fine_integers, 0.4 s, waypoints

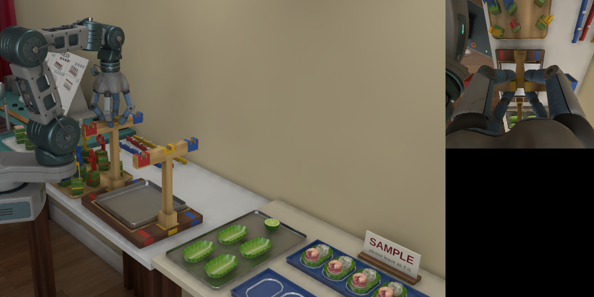R 397 89 276, 0 0 -100, 95 -32 0, 33, tips 0 -24 158, 24 0 158, 0 27 157, -27 0 158. Base. Camera 267 -1558 879, 26 88 -39, 96 -27 3
39710,8870,27603,25484,18356,-48,3264,0,-2449,15758,2446,0,15758,0,2715,15707,-2676,0,15754,0,0,0

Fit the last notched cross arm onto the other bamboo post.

39734,8874,27457,25486,18347,-53,5868,0,-3891,15742,3879,0,15759,0,4135,15706,-4013,0,15749,-14,0,3
